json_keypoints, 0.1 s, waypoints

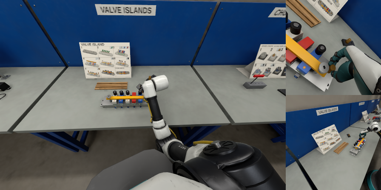R 489 -263 64, 0 1 -100, 98 -21 0, 9, tips 5 34 123, 24 55 124, 10 61 125, -10 42 56, -22 42 51. Base. Head -23 46. Camera 88 -34 571, 61 -27 -74, -39 -92 2
{"arm": {"points": [489.4, -264.1, 184.1, 475.0, -260.0, 64.1, 503.4, -266.0, 64.0], "thumb": [4.7, 34.2, 122.9], "index": [24.4, 55.3, 124.0], "middle": [10.5, 61.3, 125.3], "ring": [-9.6, 41.8, 56.5], "little": [-21.9, 41.8, 51.1]}, "base": [0.0, 0.0, 0.000], "head": [-0.402, 0.795]}

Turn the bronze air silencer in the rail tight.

{"arm": {"points": [489.6, -264.1, 184.3, 479.5, -260.3, 64.4, 498.3, -267.1, 64.3], "thumb": [25.9, 70.0, 106.0], "index": [20.8, 43.6, 118.6], "middle": [4.5, 40.3, 114.4], "ring": [-10.7, 42.3, 55.8], "little": [-21.4, 41.3, 51.1]}, "base": [-0.1, 0.2, 0.001]}
